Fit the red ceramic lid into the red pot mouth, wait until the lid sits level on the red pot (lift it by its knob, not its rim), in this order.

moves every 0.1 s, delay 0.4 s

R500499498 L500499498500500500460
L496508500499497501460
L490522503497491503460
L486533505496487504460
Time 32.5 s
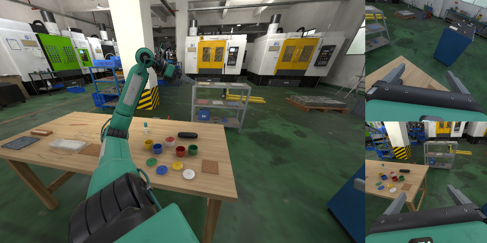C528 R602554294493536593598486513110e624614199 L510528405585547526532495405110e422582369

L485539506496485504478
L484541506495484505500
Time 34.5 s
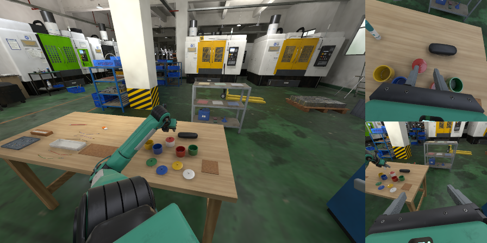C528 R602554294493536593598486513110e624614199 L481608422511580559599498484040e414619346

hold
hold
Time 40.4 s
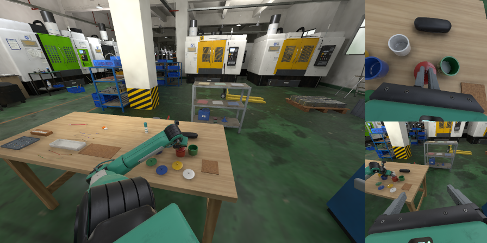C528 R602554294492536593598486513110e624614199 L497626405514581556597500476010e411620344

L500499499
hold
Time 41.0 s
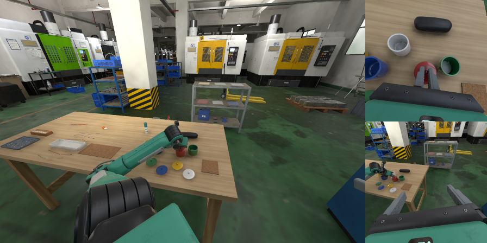C528 R602554294492536593598486513110e624614199 L497627405514581557597500476010e411621343

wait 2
L499498498
hold
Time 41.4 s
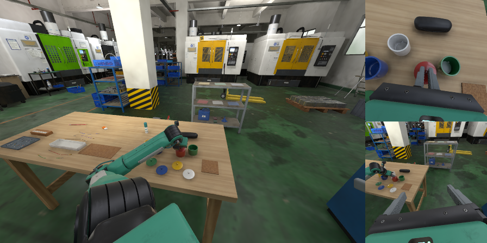C528 R602554294492536593598486513110e624614199 L497627405514581557597500476010e411621343

L499492497
L499483496
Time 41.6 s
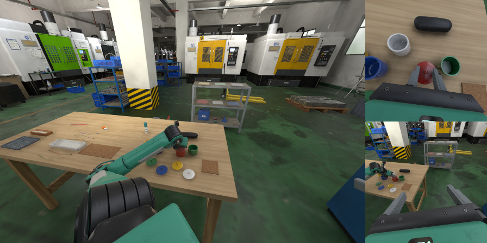C528 R602554294492536593598486513110e624614199 L497627405514581557597500476040e411621343

L498472491e501489510
L496465484e494477513
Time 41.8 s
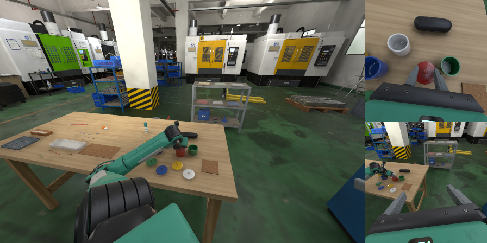C528 R602554294492536593598486513110e624614199 L497627405514581557597500476039e411621343

L495462480e490470514
L495463477e491469514
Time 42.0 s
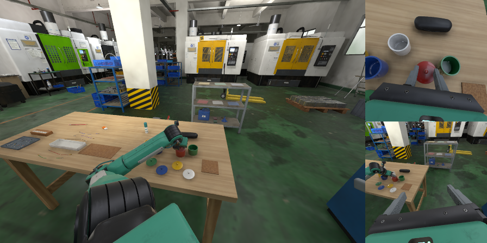C528 R602554294492536593598486513110e624614199 L497626405514581556597500476039e411620343

L496470480e492473511
L496477484e493477508
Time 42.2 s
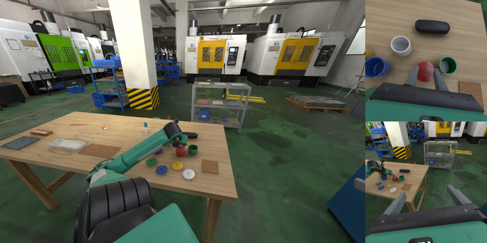C528 R602554294492536593598486513110e624614199 L497623404514581557597500476039e411618345

L498487490e496485505
L499495496e498494502
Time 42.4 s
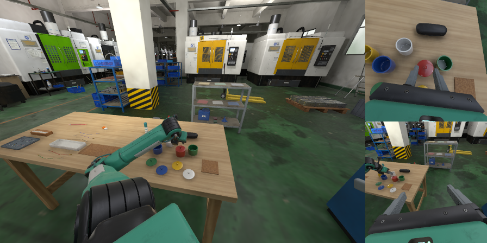C528 R602554294492536593598486513110e624614199 L496613400514581557597500476039e409612348

hold
hold
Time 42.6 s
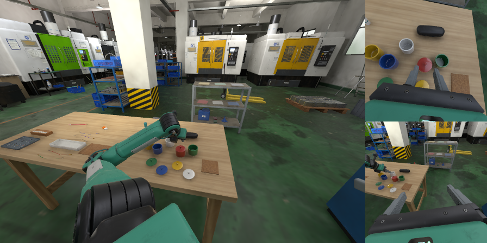C528 R602554294492536593598486513110e624614199 L495606395514581557597500476039e407606350

L500499498
hold
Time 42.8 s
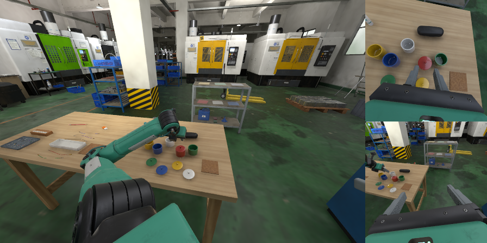C528 R602553294492536593598486513110e624614199 L494603393514581557597500476039e406603351

hold
hold
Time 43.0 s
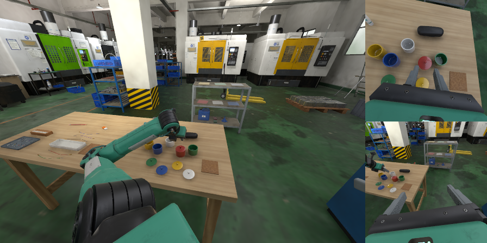C528 R602554294492536593598486513110e624614199 L494603393514581557597500476039e406603351

hold
hold
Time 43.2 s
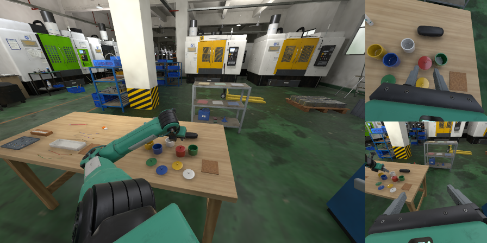C528 R602554294492536593598486513110e624614199 L494603393514581557597500476039e406603351

hold
hold
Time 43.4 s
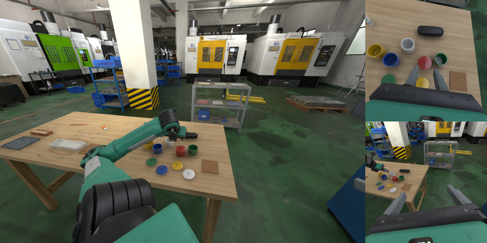C528 R602554294492536593598486513110e624614199 L494603393514581557597500476039e406603351

hold
hold
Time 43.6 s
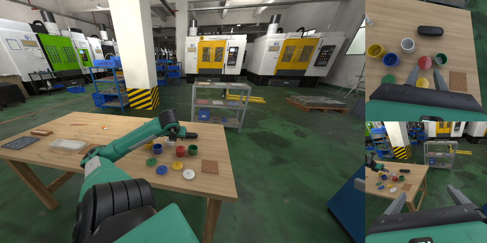C528 R602554294492536593598486513110e624614199 L494603393514581557597500476039e406603351

hold
hold
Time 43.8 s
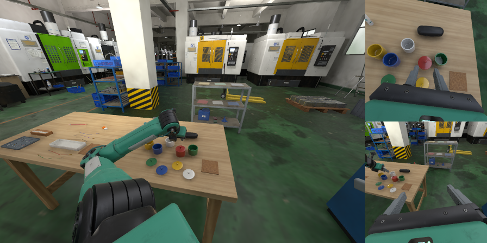C528 R602554294492536593598486513110e624614199 L494603393514581557597500476039e406603351

hold
hold
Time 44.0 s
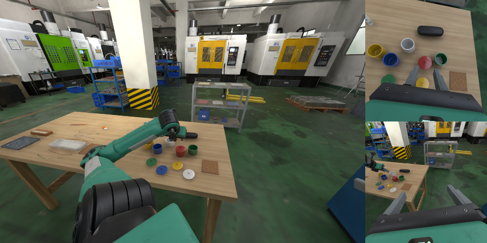C528 R602554294492536593598486513110e624614199 L494603393514581557597500476039e406603351

hold
hold
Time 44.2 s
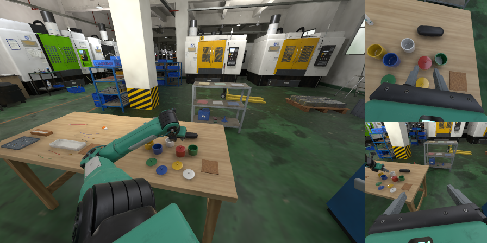C528 R602554294492536593598486513110e624614199 L494603393514581557597500476039e406603351

hold
hold
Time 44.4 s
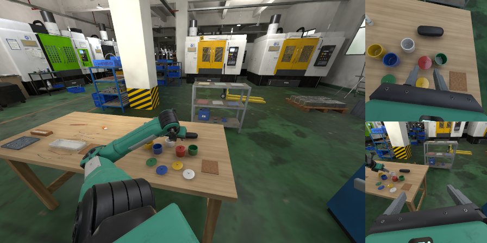C528 R602554294492536593598486513110e624614199 L494603393514581557597500476039e406603351

hold
hold
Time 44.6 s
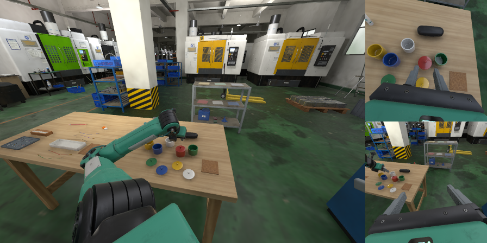C528 R602554294492536593598486513110e624614199 L494603393514581557597500476039e406603351

hold
hold
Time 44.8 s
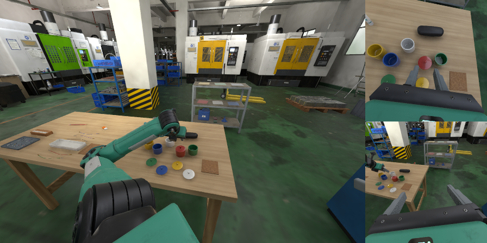C528 R602554294492536593598486513110e624614199 L494603393514581557597500476039e406603351

done
